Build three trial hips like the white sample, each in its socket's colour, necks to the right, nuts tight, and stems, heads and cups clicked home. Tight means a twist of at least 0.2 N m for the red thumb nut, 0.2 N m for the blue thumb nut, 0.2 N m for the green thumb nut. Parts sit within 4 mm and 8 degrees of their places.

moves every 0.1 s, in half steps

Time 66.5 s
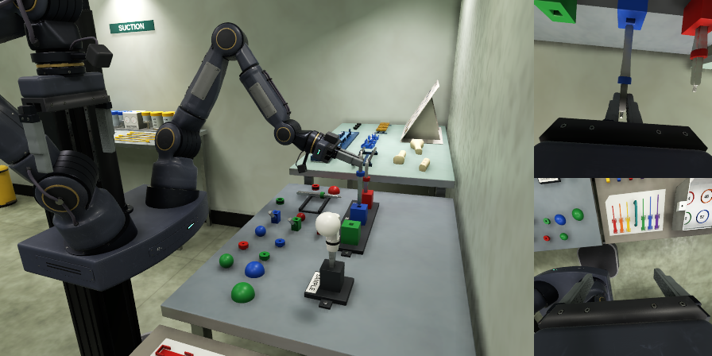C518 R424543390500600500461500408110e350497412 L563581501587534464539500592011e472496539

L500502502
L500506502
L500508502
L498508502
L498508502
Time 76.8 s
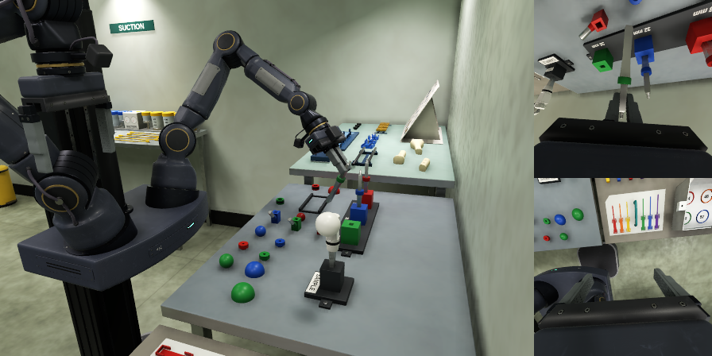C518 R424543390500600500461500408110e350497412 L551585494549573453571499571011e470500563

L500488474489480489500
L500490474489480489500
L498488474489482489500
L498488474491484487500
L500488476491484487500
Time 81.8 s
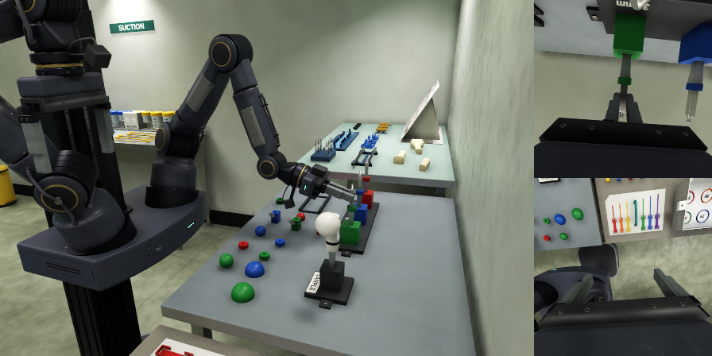C518 R424543390500600500461500408110e350497412 L551595472588531464538500592011e476504505

hold
hold
hold
hold
L498502498504502506519
hold
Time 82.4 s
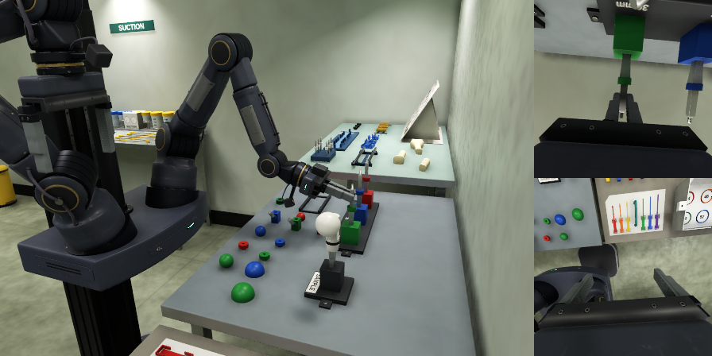C518 R424542390500600500461500408110e350497412 L551595472587533464539500592011e475503506

L496500498
hold
hold
L500500502500500502500
hold
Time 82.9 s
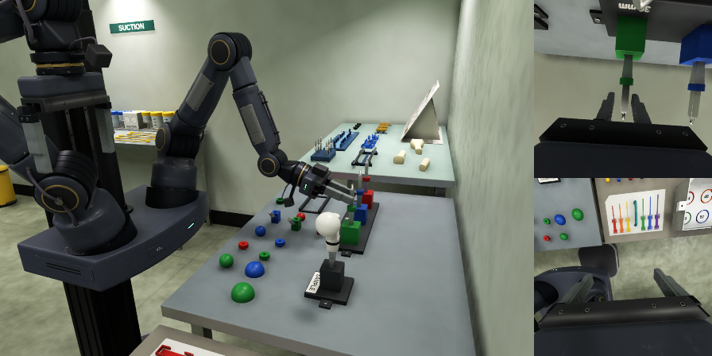C518 R424543390500600500461500408110e350497412 L551596472587534463539500592030e475503506

hold
L498498502
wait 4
L500500504
hold
hold
hold
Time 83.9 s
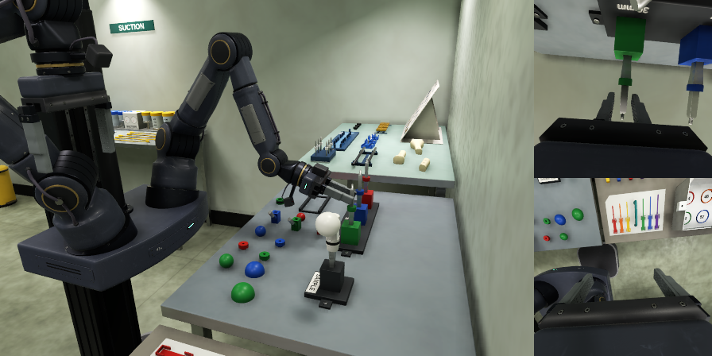C518 R424543390500600500461500408110e350497412 L551596472587534463539500592030e475503507

L487502507
L477506516500500502500
L471510540503500508500
L470514568507498517510
L476518598510494525500
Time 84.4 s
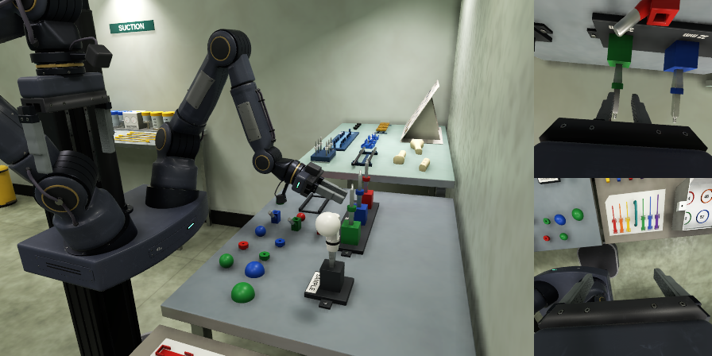C518 R424543390500600500461500408110e350497412 L546598480584540465538500592030e474500512

L483520615514492531500
L488520627513488537500
L490518626513486537500
L494516628513486539500
L494514622511488539500
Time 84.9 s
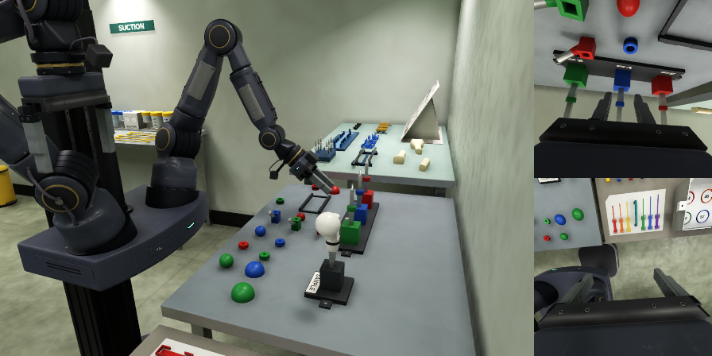C518 R424543390500600500461500408110e350497412 L543603509572566478530500595040e468493535

L495512610509492535500
L497510590508498529500
L497510588510500527500
L496510596510502529500e496516568
L494510602509506533500
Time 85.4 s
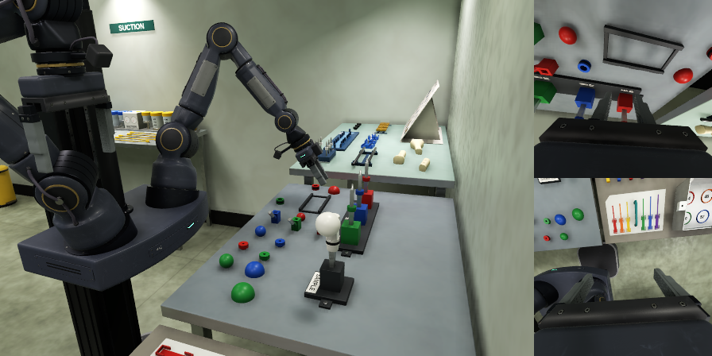C518 R424542390500600500461500408110e350497412 L542606539547587488526499597040e465495557

L493514610509510535500
L492516618511512537500
L494518620513512539500
L492522620515512537500
L492526604513510533500
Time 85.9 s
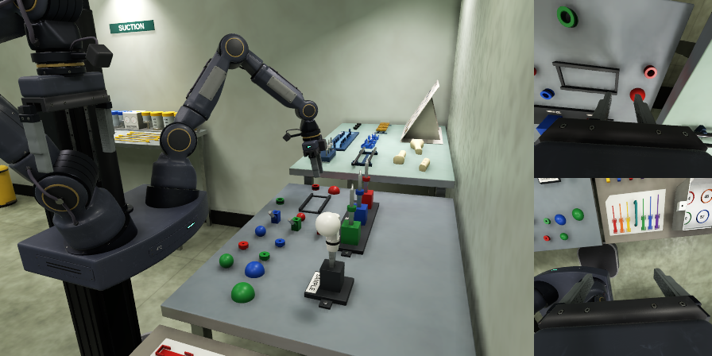C518 R424542390500600500461500408110e350497412 L541611569515599494537500593040e472503567

L493526588512506527500
L495526558509502517500
L496524528503500508500
L497516510
hold
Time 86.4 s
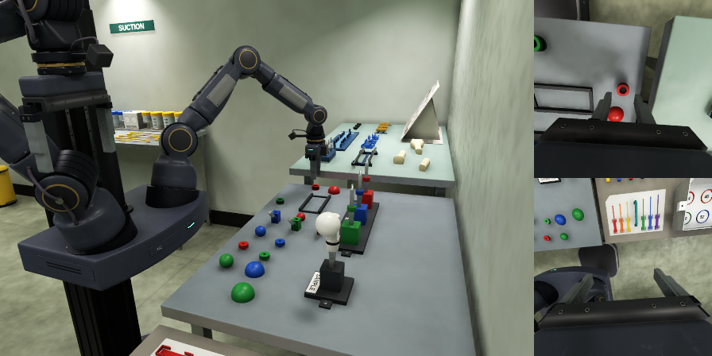C518 R424542391500600500461500408110e350497412 L540617583500600499539501592040e479511569

hold
hold
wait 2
L498498496
L498496496
hold
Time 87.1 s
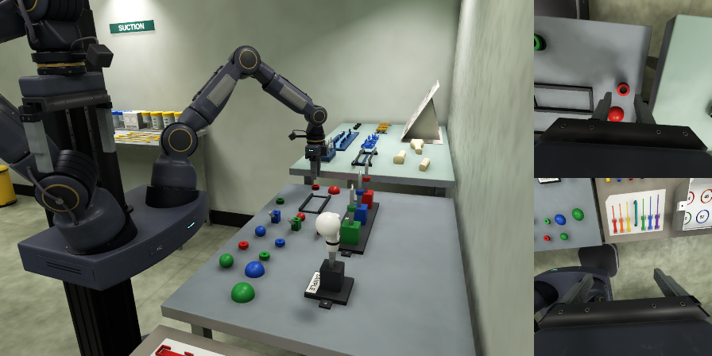C518 R424542390500600500461500408110e350497412 L540617583500600499539501592040e479511569

L498498500
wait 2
L498504500502500500500
L498512500
L498524500
L498536502
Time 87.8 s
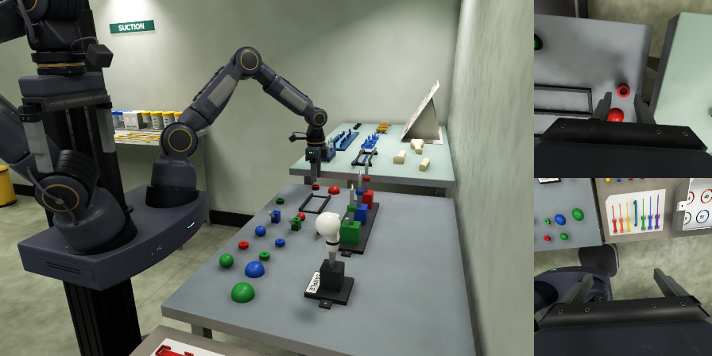C518 R424542390500600500461500408110e350497412 L540620583500600500539500592040e481512569

L498538502
L498534500500500500460
L498524500
L498514500
L498506502
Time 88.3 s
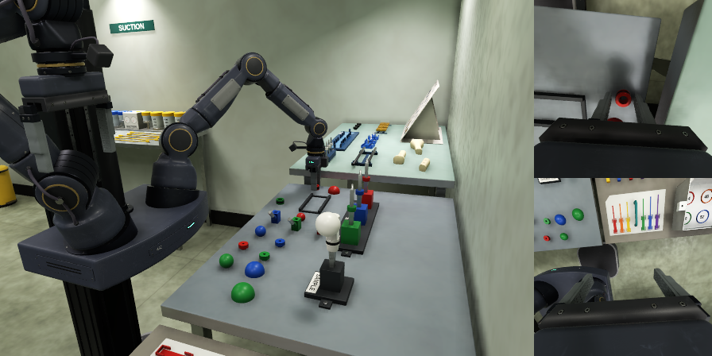C518 R424542390500600500461500408110e350497412 L540628583500600500539500592035e484516570

hold
hold
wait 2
L498486500
L500470498
L505446488
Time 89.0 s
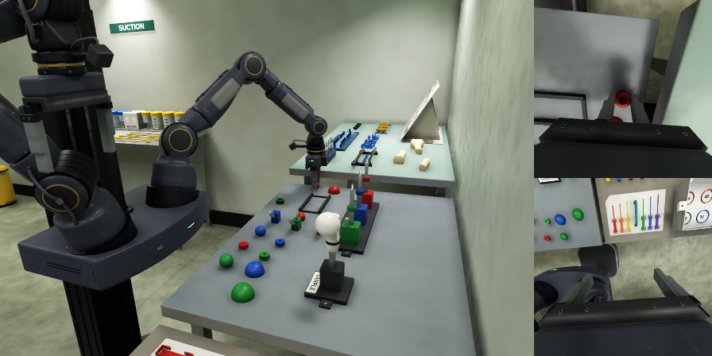C518 R424542391500600500461500408110e350497412 L540626583500600500539500592027e483515570

L512428475
L528416454
L539416437
L546422425
L548426422
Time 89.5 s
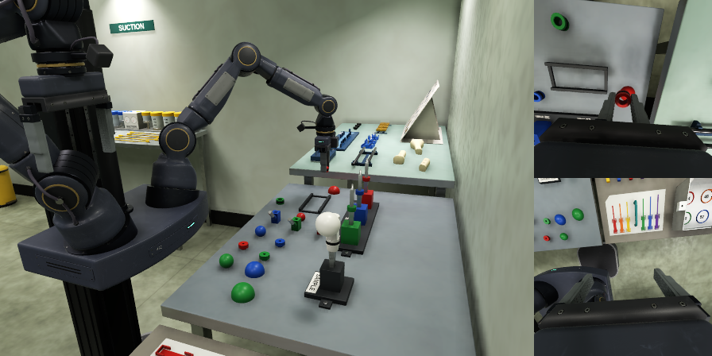C518 R424542390500600500461500408110e350497412 L549605570500600500539500592027e481508563

L551432418
L553436414
L553438414
L553440416
L551446416
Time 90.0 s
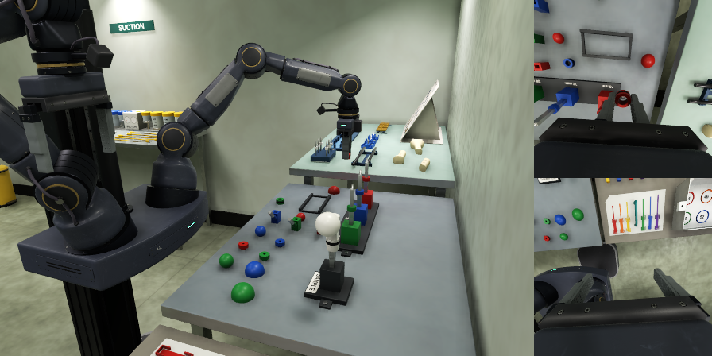C518 R424542390500600500461500408110e350497412 L563588547500600500539500592027e487511552

L549454418
L544470429
L534486447
L519502469
L507512489
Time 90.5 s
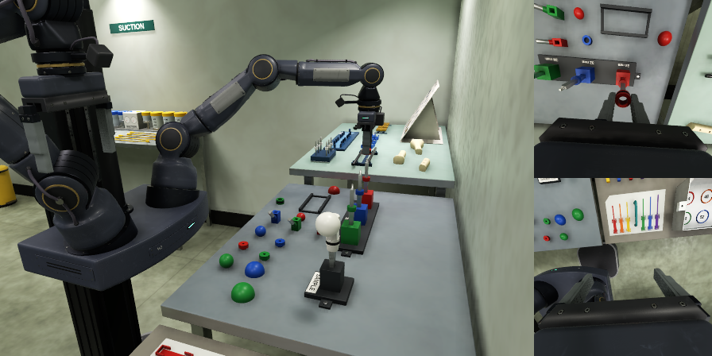C518 R424543390500600500461500408110e350497412 L574582530499600501539500592027e496519541

L500510498
hold
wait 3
L498500502
L498500504
hold
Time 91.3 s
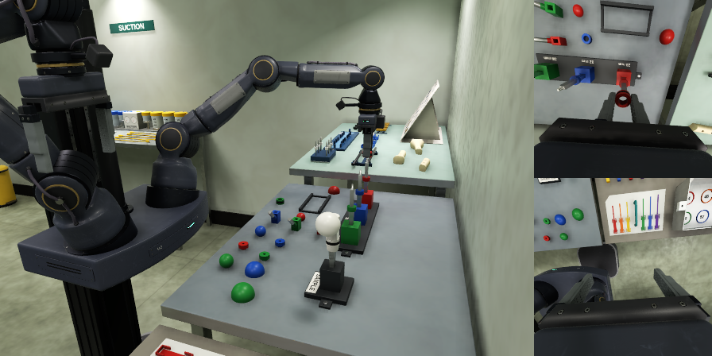C518 R424543390500600500461500408110e350497412 L574584530500600500539500592027e497520541

hold
hold
L498502502
L498506502
L498514502
L498522502
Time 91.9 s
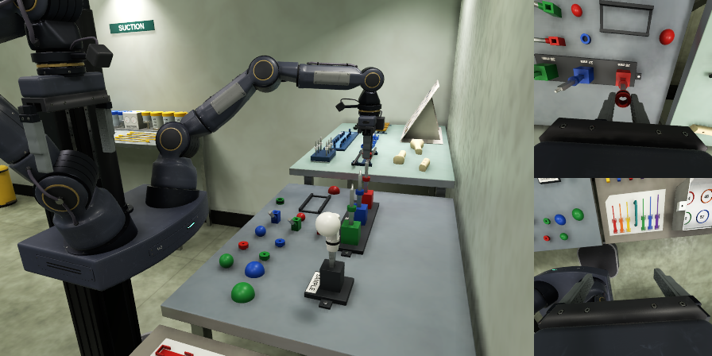C518 R424543390500600500461500408110e350497412 L574585531500600500539500592027e497520541

L500530502
L500536500
L498540500
L498540502
L498536502
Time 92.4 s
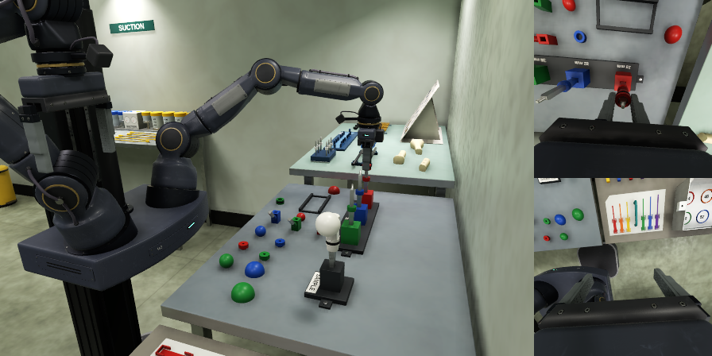C518 R424543390500600500461500408110e350497412 L574595531500600500539500592027e498522542

L498528500
L498518500
L498510502
L498504502
hold
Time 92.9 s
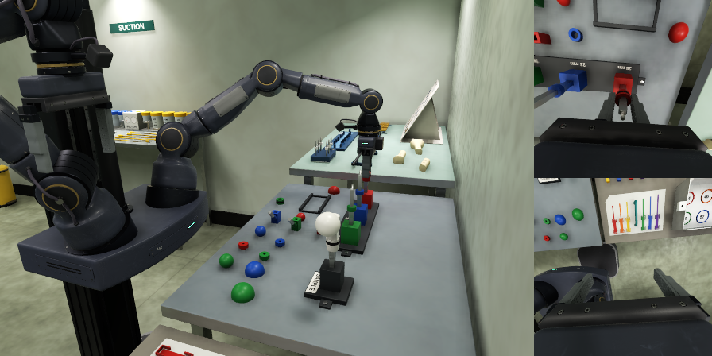C518 R424543390500600500461500408110e350497412 L574600531500600500539500592027e499523542

hold
L498498500500500500515
L498496500
hold
hold
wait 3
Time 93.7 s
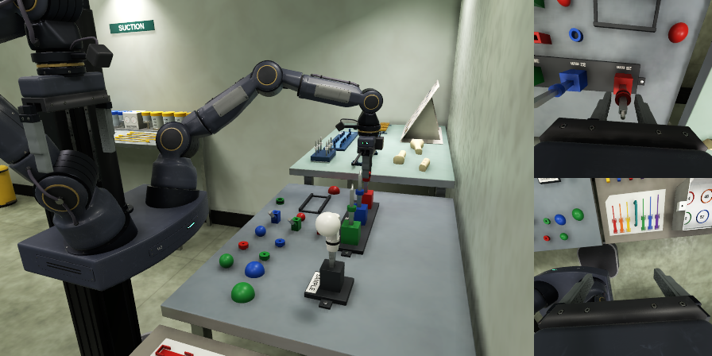C518 R424543390500600500461500408110e350497412 L574600531500600500539500592042e499523542

L494490504
L484480505
L465468505
L450466500
L433486485
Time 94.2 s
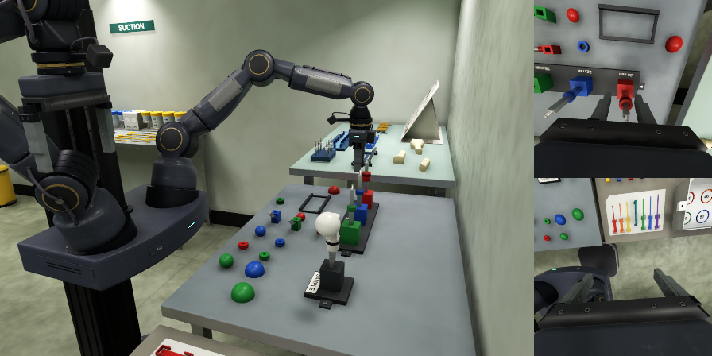C518 R424542390500600500461500408110e350497412 L566594531500600500539500592042e493515544

L420512467500500500506
L419536455
L422554448
L426562446
L432562450
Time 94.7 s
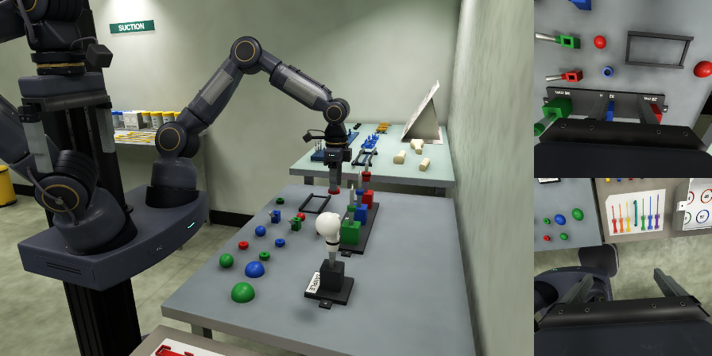C518 R424543390500600500461500408110e350497412 L546607518500600500539500592048e485506543

L443556459
L458546469
L475534482
L489524493
L496510498
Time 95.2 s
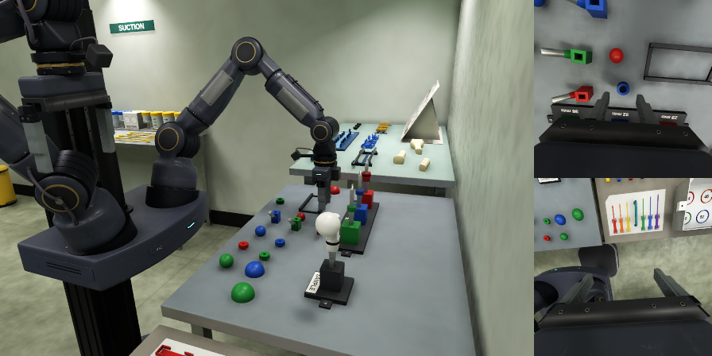C518 R424543390500600500461500408110e350497412 L538617512500600500539500592048e486507539

L498502500
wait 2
L498506502
L498516502498500498500
L498528502
L498536502
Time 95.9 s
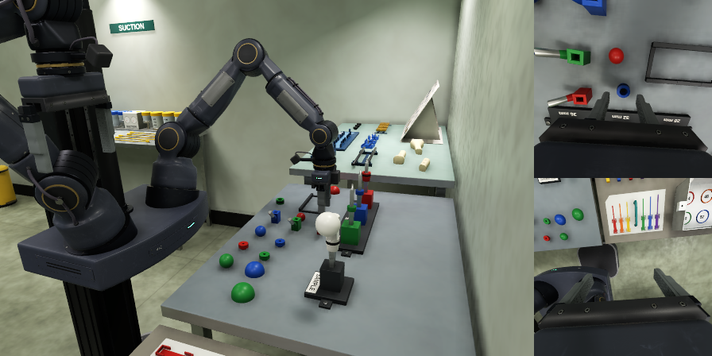C518 R424543390500600500461500408110e350497412 L538621512501600500539500592048e487508539

L498538502
L498530502500500500460
L500520502500500500460
L500512502500500500460
hold
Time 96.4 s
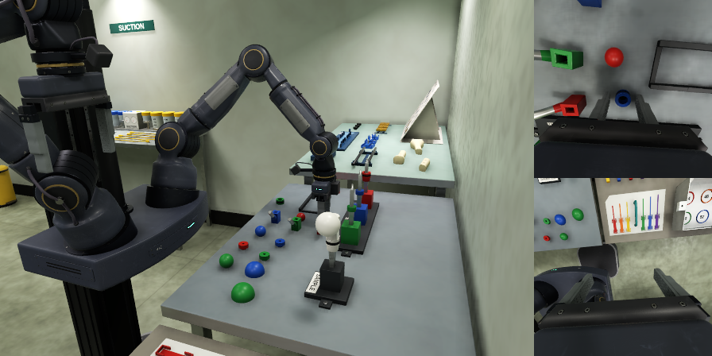C518 R424543390500600500461500408110e350497412 L538628512500600500539500592038e491512537

L498500500500500500462
hold
hold
hold
L500484502
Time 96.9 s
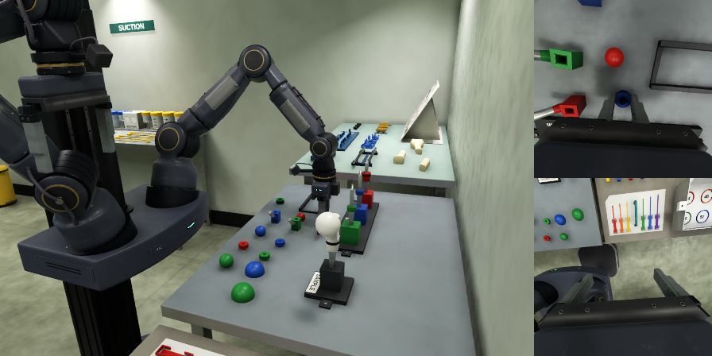C518 R424543390500600500461500408110e350497412 L538628512500600500539500592027e491512537

L500466502
L500438500
L500412498
L506390496
L512382495e460468519
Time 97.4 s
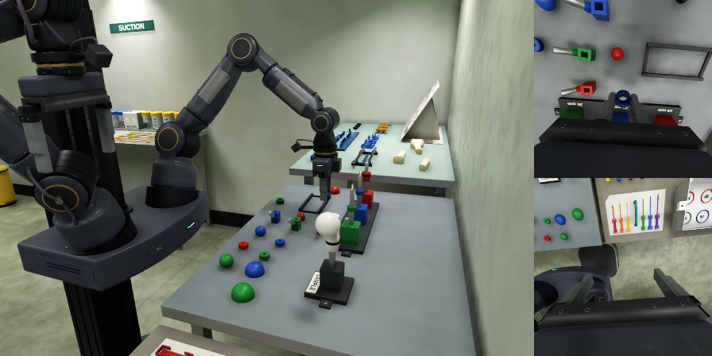C518 R424543390500600500461500408110e350497412 L539607511501600500539500592027e483504540

L525376490
L539386485
L560410475
L575438468
L575464466
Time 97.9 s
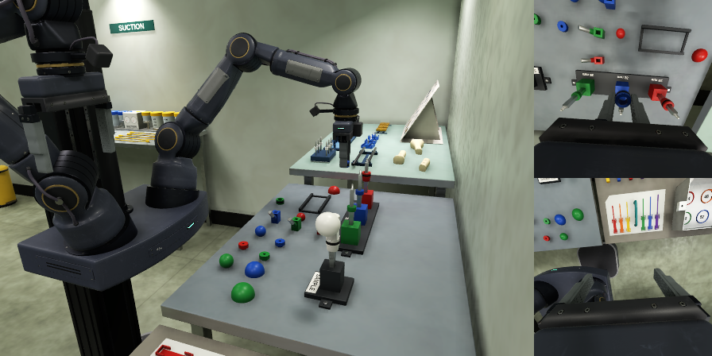C518 R424543390500600500461500408110e350497412 L554583505500600500539500592027e483504538

L567482471
L544500481
L521512492
hold
L500504502
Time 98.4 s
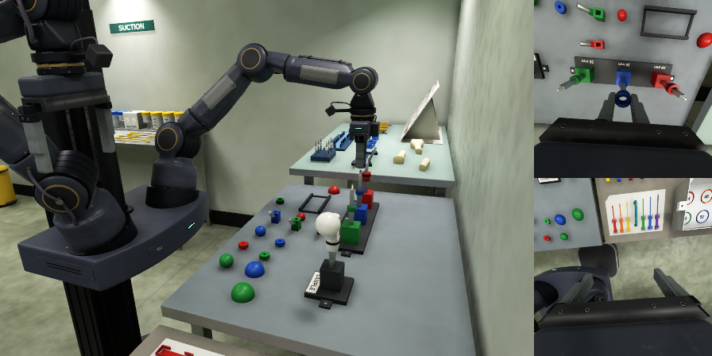C518 R424543390500600500461500408110e350497412 L562583502500600500539500592027e491511532

hold
hold
L498502500
L500508500
L500516502
L498522502
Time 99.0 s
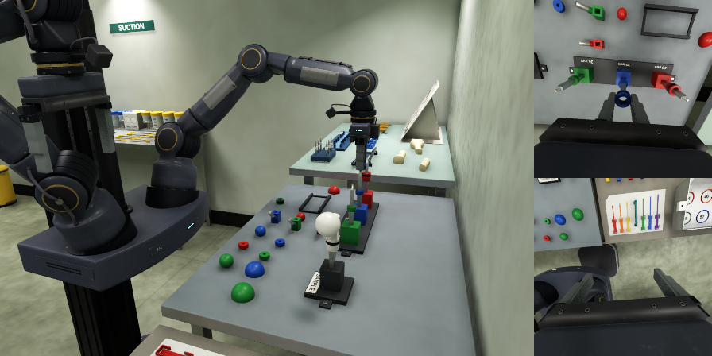C518 R424543390500600500461500408110e350497412 L562585502500600500539500592027e491512532

L498532502
L500538502
L498542502
L498540500
L498536500
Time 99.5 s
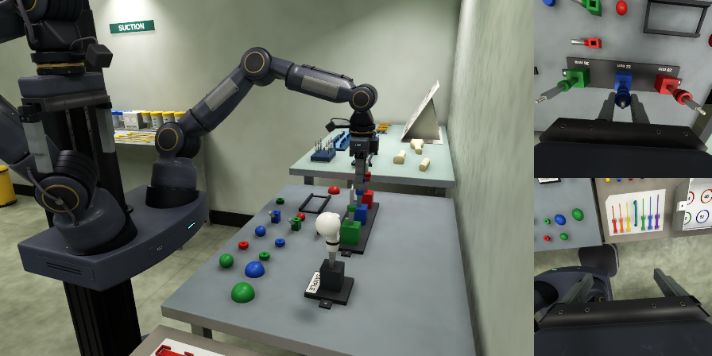C518 R424543390500600500461500408110e350497412 L562596502500600500539500592027e493514532

L498528500
L498520502
L498512502
hold
hold
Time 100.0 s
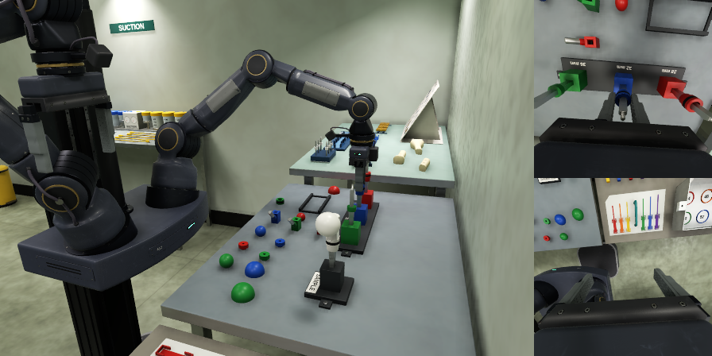C518 R424543390500600500461500408110e350497412 L562601502500600500539500592027e494516531

L500498502500500500515
hold
hold
L498496500
hold
hold
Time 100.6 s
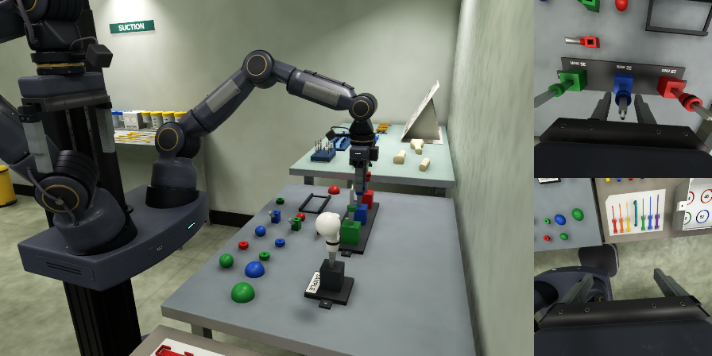C518 R424543390500600500461500408110e350497412 L562600502500600500539500592042e494516531

hold
hold
L492490503
L483482509
L464478523
L447482540500500500506
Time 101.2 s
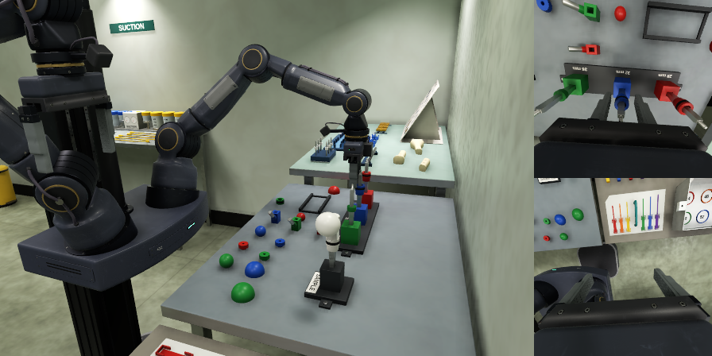C518 R424543390500600500461500408110e350497412 L557597505500600500539500592042e491512534

L429494558
L418508570
L414520575
L416526575
L416530575
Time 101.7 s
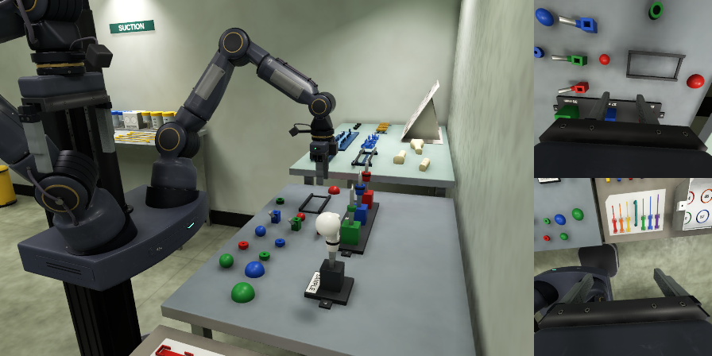C518 R424543390500600500461500408110e350497412 L536601523501600500539500592048e476500547

L418530574
L418532576
L420534574
L420536574
L424536568
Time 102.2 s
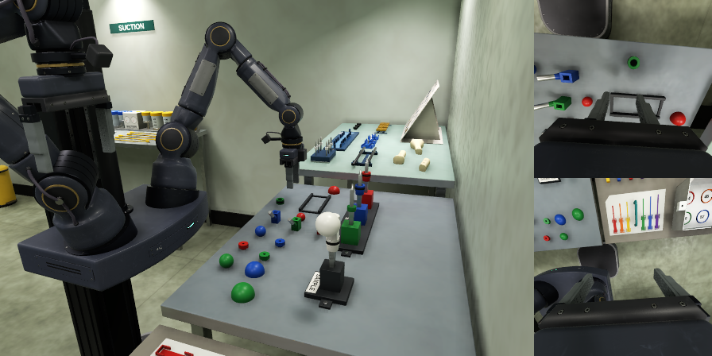C518 R424542390500600500461500408110e350497412 L514611543500600500539500592048e464494556

L437532555
L452528544
L472524528
L485518513
L494510504
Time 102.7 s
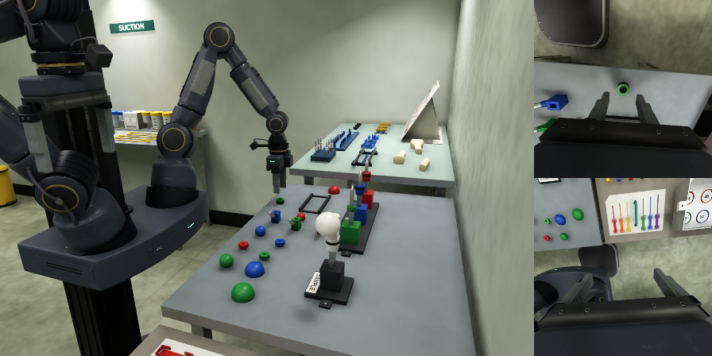C518 R424542390500600500461500408110e350497412 L505617551500600500539500592048e462494559

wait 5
L500500500
hold
L500498500
hold
hold
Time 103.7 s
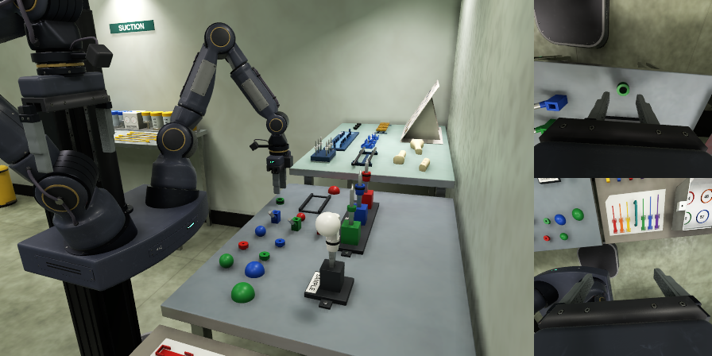C518 R424542390500600500461500408110e350497412 L506618551500600500539500592048e462494559

L500506500
L498516500
L498528502
L498536502
L500536500
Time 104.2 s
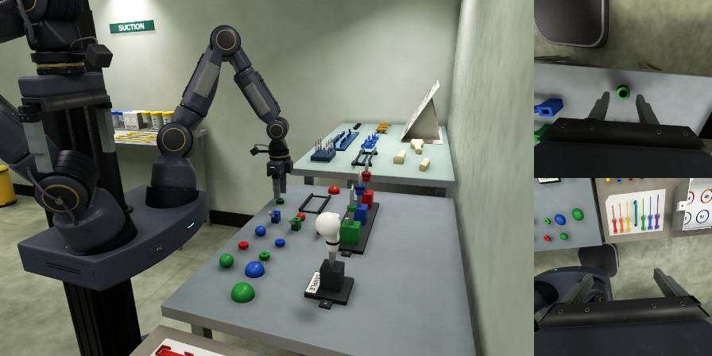C518 R424542390500600500461500408110e350497412 L506623551500600500539500592048e467497558

L500530500500500500460
L498522502500500498460
L498512502500500498460
L498504500
L498500500500500500468
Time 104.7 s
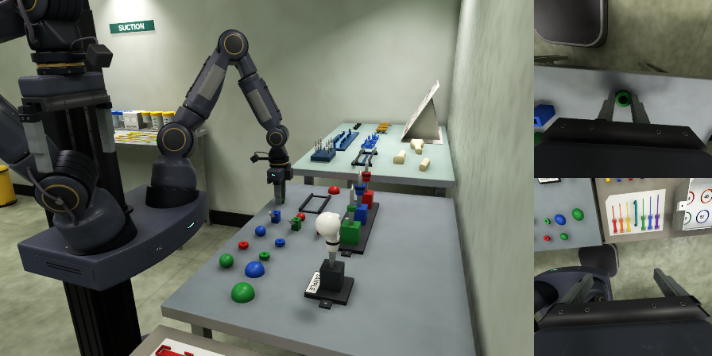C518 R424542390500600500461500408110e350497412 L506628551501600500539500592027e472499558

L498500500
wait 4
L498488500
L500474498
L507452487
L514434473
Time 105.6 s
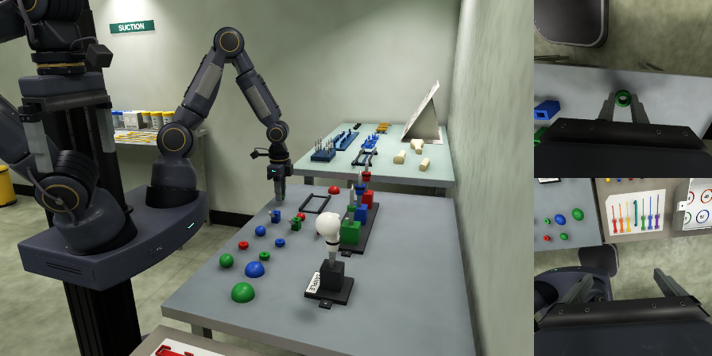C518 R424543390500600500461500408110e350497412 L506625551500600500539500592026e467497558

L528426450
L540430429
L547436416
L547442414
L551446410
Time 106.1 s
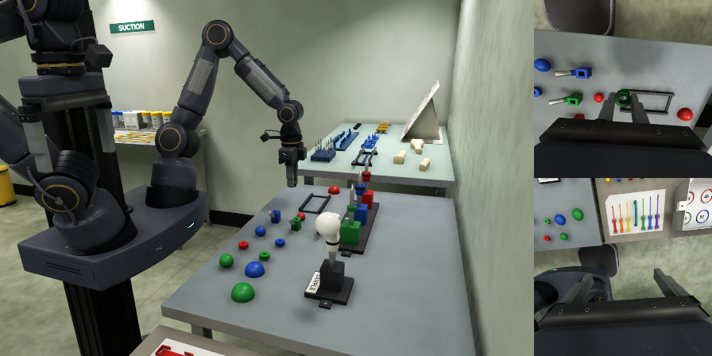C518 R424543390500600500461500408110e350497412 L517605531500600500539500592026e463493553

L552448408
L551452410
L552454408
L552456408500500500500e541520461
L552456406
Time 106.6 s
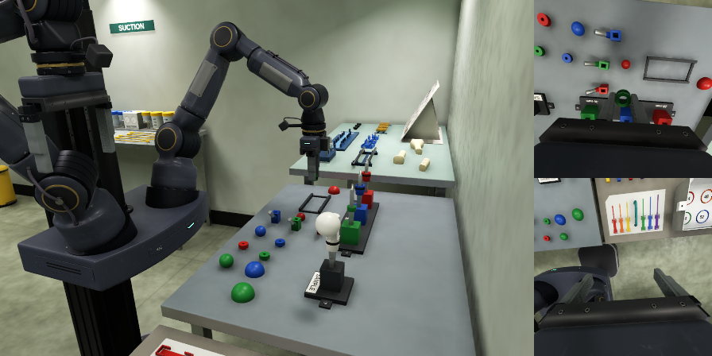C518 R424543390500600500461500408110e350497412 L531592506500600500539500592026e473496543

L552458408
L552460408
L551464410
L549470414
L540482425
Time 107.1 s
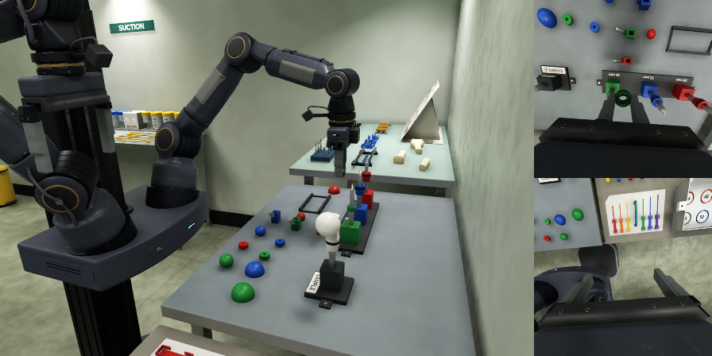C518 R424543390500600500461500408110e350497412 L546582481500600500539500592026e484505526

L531494442
L521506466
L509514487
L502510498
hold
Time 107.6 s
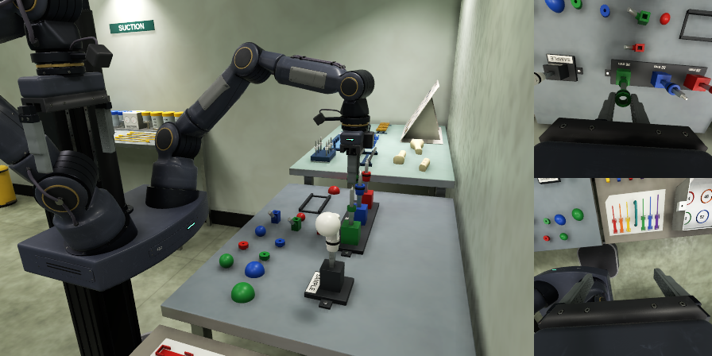C518 R424543390500600500461500408110e350497412 L550584472500600500539500592026e489511519

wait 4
L498498504
hold
hold
hold
L498502502
L498506502
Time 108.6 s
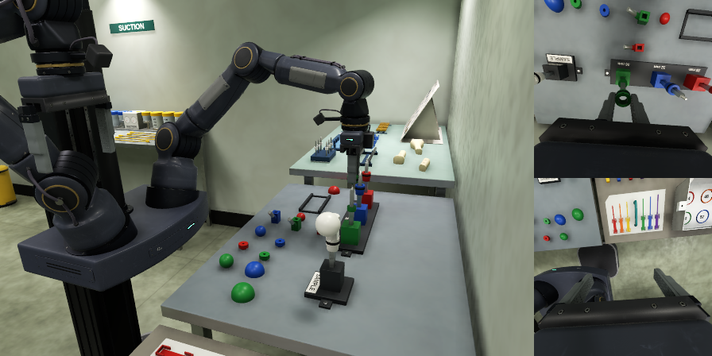C518 R424543390500600500461500408110e350497412 L550584473500600500539500592026e488511519

L498514502
L498522502
L500530502
L500536502
L498540502
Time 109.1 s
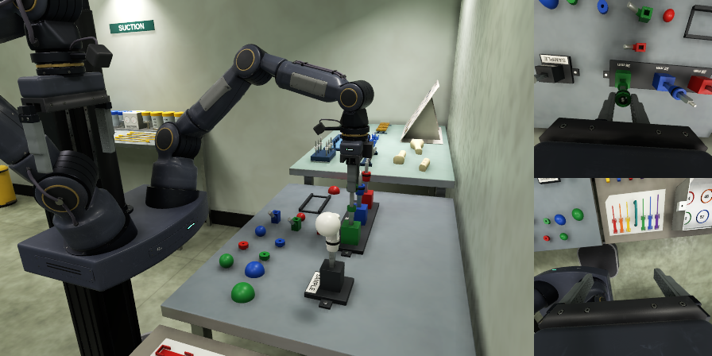C518 R424543390500600500461500408110e350497412 L551591473500600500539500592026e490512519

L498540502
L500536502
L500528502
L498518502
L498512502
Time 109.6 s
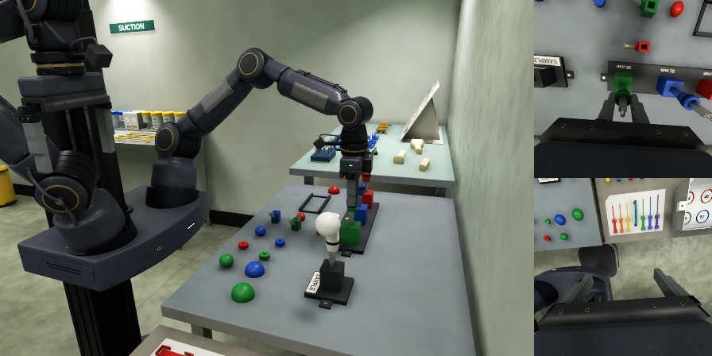C518 R424543390500600500461500408110e350497412 L551600473500600500539500592026e492515518

hold
hold
hold
L498498502498500500515
hold
L500496502
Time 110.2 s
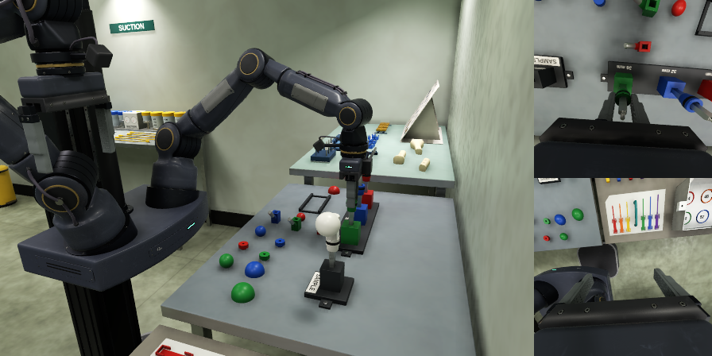C518 R424543390500600500461500408110e350497412 L550600473500600499539500592026e492515518

hold
hold
hold
hold
hold
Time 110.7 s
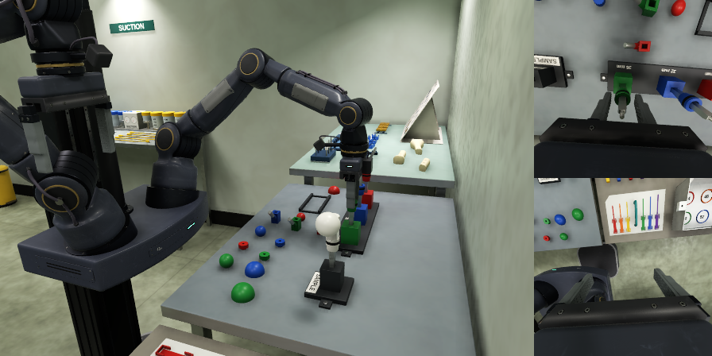C518 R424543390500600500461500408110e350497412 L551600473500600499539500592041e492515518

L490488503
L483476509500504500500
L477464516500522500500
L472460524500542500500
L471460530502560500500
